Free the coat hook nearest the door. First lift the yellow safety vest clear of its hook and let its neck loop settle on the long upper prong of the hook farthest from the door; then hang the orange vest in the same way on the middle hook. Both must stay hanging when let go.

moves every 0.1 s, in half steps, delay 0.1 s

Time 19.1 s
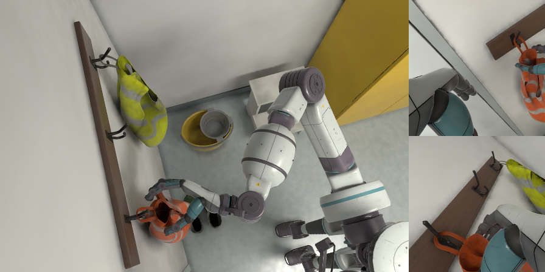C574 R464745264414505450449500586085t521504653i530609655m506610654e574763367 L528712219500600500596500528119t521514652i530370654m506370654e603730153

R502500499t500504500i500495500m500495500
Rt500504500i500495500m500495500
Rt500504500i500495500m500495500
Rt500504500i500495500m500495500
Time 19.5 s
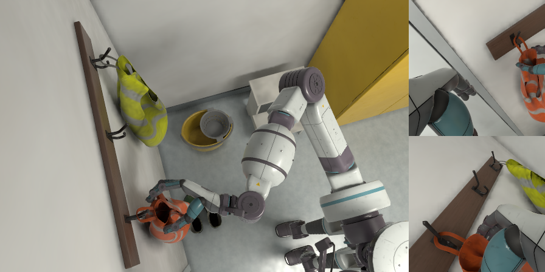C574 R464745264414505449449500586074t521509653i530602655m506604655e574763366 L528712219500600500596500528119t521514652i530370654m506370654e603730153

Rt500504500i500495500m500495500
Rt500499500i501500500m500495500
Ri500501500m500495500
Rm500495500
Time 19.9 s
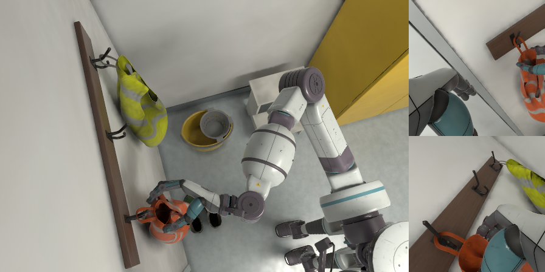C574 R464746264414505450449500586067t521510653i530599655m506597655e574763366 L528712219500600500596500528119t521514652i530370654m506370654e603730153

Rt500507500i500496500m500499500
Rt501523498i500487498m500495498
Rt502536495i500479497m500491497
Rt502537494i499477496m500488497
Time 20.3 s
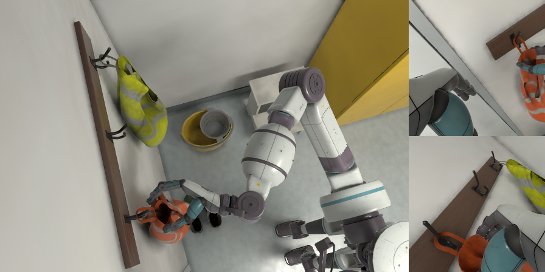C574 R464745264414505450449500586064t522512653i530598654m506596655e574763366 L528712219500600500596500528119t521514652i530370654m506370654e603730153

Rt502539493i499475496m500485497
Ri499475495
hold
hold
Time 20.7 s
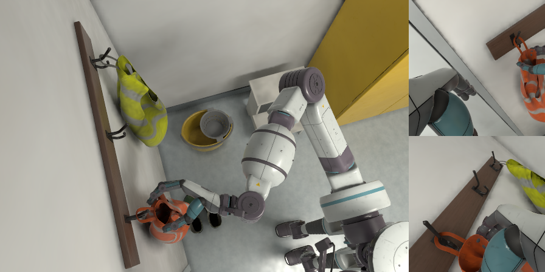C574 R464745264414505449449500586062t521513653i530597654m505595654e574763366 L528712219500600500596500528119t521514652i530370654m506370654e603730153

R508488504503500489500
R514474506507500477500
R521464506508500472500
R523460505507500475500
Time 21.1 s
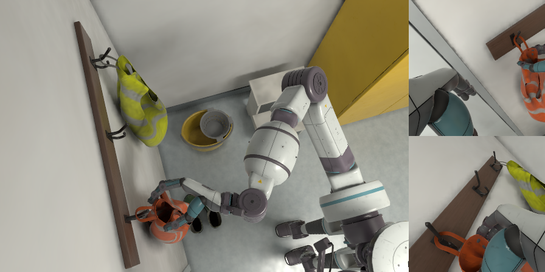C574 R466743265415516450450503586062t521513653i530596654m505595655e576761366 L527712219500600500596500528119t521514652i530370654m506370654e603730153

R525456505505500484500
R525454505504500492500
R526452509
R533444513
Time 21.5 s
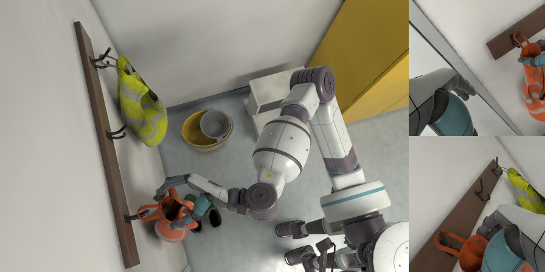C574 R472733267417526450450505586062t521513653i530596654m505595655e581755364 L528712219500600500596500528119t521514652i530370654m506370654e603730153

R545442522
R547448537
R523468566
R492488593e509550549
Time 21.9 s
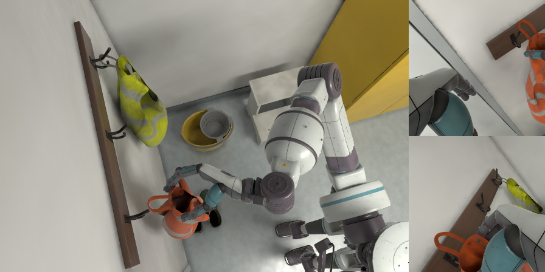C574 R480723272417526450450505586062t521513653i530596654m505595655e586754366 L528712218500600500596500528119t521514652i530370654m506370654e603730153

R469502608e502564554
R462506613e503566549
R464506612e504564545
R471502608e504560541
